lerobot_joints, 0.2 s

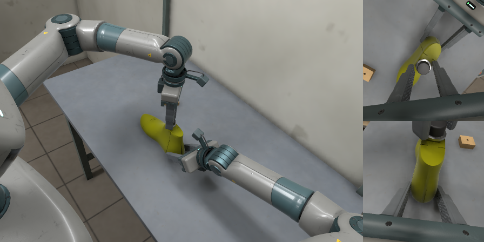R joints 81 37 -104 115 -119 28 16, 560 32 28, 20 72 -66, 96 -27 0, 56. L joints 90 26 -84 104 -88 96 -165, 575 80 144, 0 0 -100, -89 -45 0, 42. Torso joints 648. Base. Camera 66 -277 803, 58 36 -73, 60 -80 8
{"right_j1.pos": 80.5, "right_j2.pos": 36.6, "right_j3.pos": -104.4, "right_j4.pos": 115.4, "right_j5.pos": -118.6, "right_j6.pos": 27.8, "right_j7.pos": 16.2, "right_grip.pos": 44, "left_j1.pos": 90.4, "left_j2.pos": 26.4, "left_j3.pos": -83.9, "left_j4.pos": 104.2, "left_j5.pos": -88.2, "left_j6.pos": 95.9, "left_j7.pos": -165.4, "left_grip.pos": 33, "t1.pos": 648.0, "forward.pos": 0.0, "left.pos": 0.0, "turn_left.pos": 0.0}

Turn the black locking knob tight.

{"right_j1.pos": 80.5, "right_j2.pos": 36.6, "right_j3.pos": -104.4, "right_j4.pos": 115.5, "right_j5.pos": -118.6, "right_j6.pos": 27.9, "right_j7.pos": 16.3, "right_grip.pos": 36, "left_j1.pos": 90.5, "left_j2.pos": 26.3, "left_j3.pos": -83.9, "left_j4.pos": 104.1, "left_j5.pos": -88.1, "left_j6.pos": 95.9, "left_j7.pos": -142.3, "left_grip.pos": 33, "t1.pos": 648.0, "forward.pos": 0.0, "left.pos": -0.1, "turn_left.pos": 0.0}
